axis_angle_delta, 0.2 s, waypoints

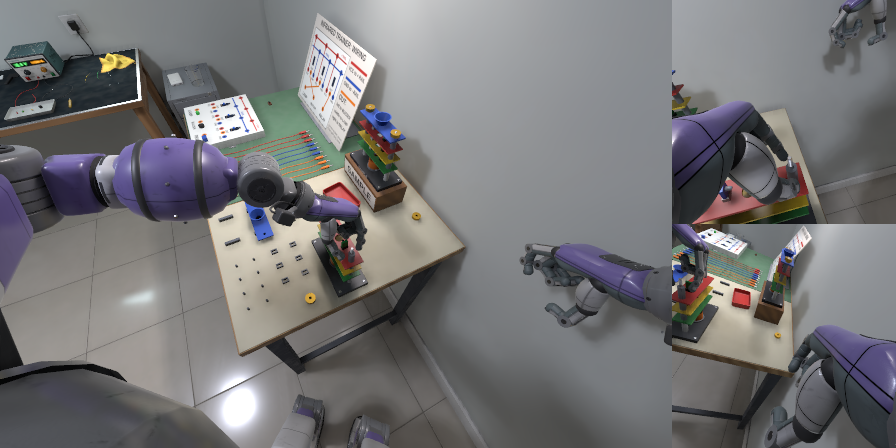R 327 -247 202, -7 16 -98, 91 42 0, 30, tips 16 16 107, 16 78 108, 6 44 74, -10 40 66. L 350 63 152, -28 -33 -90, -71 70 -4, 14, tips 15 -26 124, 15 -67 126, 6 -43 72, -10 -40 66. Base. Camera 94 20 605, 56 16 -82, 27 -96 0

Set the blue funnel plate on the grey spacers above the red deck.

right position: 0.0 0.0 -0.1; gripper: 3.0; thumb: -0.1 0.0 0.0; index: 0.0 0.0 0.0; middle: 0.0 0.0 -0.1; ring: 0.0 0.0 0.0
left position: 0.4 0.4 1.0; gripper: 1.5; thumb: 0.0 0.0 0.0; index: 0.0 0.0 0.0; middle: 0.0 0.0 0.1; ring: 0.0 0.0 0.0
base: 0.0 0.0 0.0
